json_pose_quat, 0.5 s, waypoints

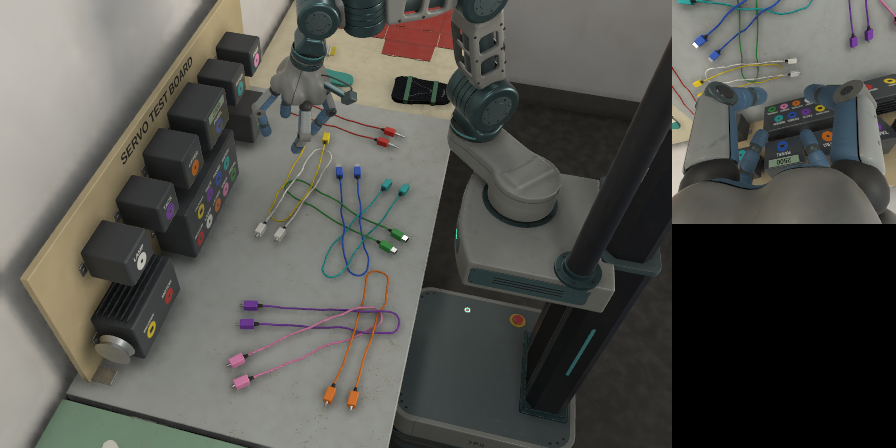R 530 91 1107, 20 3 -98, 85 49 19, 71, tips 0 -43 158, 48 0 158, 0 48 158, -48 0 158. Base. Camera 223 992 1932, 15 -63 -76, -97 -24 1
{"arm": {"position": [0.530, 0.091, 1.107], "rotation": [0.081, 0.501, 0.859, 0.065], "gripper": 0.071, "thumb": [0.000, -0.043, 0.158], "index": [0.048, 0.000, 0.158], "middle": [0.000, 0.048, 0.158], "ring": [-0.048, 0.000, 0.158]}, "base": [0.000, 0.000, 0.000]}

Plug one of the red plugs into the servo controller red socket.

{"arm": {"position": [0.548, 0.080, 1.038], "rotation": [0.152, 0.697, 0.690, 0.127], "gripper": 0.046, "thumb": [0.000, -0.031, 0.157], "index": [0.034, 0.000, 0.157], "middle": [0.000, 0.034, 0.157], "ring": [-0.034, 0.000, 0.157]}}
